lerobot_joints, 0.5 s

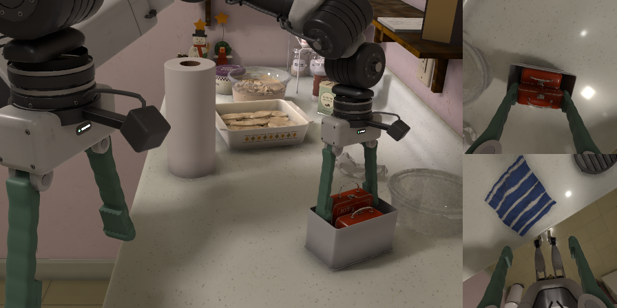R joints 165 1 -104 96 -70 49 -172, 434 12 262, 0 0 -100, 0 -100 0, 124. L joints -22 134 28 82 -60 33 82, 597 539 88, 8 -7 -99, -62 -79 1, 92. Torso joints 491. Camera 709 -306 560, -34 84 -42, 93 38 2
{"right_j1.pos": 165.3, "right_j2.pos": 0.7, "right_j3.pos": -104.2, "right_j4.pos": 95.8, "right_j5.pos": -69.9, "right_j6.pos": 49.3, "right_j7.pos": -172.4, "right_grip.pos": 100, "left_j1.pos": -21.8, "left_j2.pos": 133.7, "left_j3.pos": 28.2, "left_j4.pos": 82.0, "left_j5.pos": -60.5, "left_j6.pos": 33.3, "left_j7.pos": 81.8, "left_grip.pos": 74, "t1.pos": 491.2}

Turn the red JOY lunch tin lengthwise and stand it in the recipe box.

{"right_j1.pos": 165.3, "right_j2.pos": 0.7, "right_j3.pos": -104.2, "right_j4.pos": 95.8, "right_j5.pos": -69.9, "right_j6.pos": 49.4, "right_j7.pos": -172.4, "right_grip.pos": 100, "left_j1.pos": -24.2, "left_j2.pos": 132.7, "left_j3.pos": 28.4, "left_j4.pos": 82.7, "left_j5.pos": -58.2, "left_j6.pos": 31.3, "left_j7.pos": 82.7, "left_grip.pos": 86, "t1.pos": 491.3}
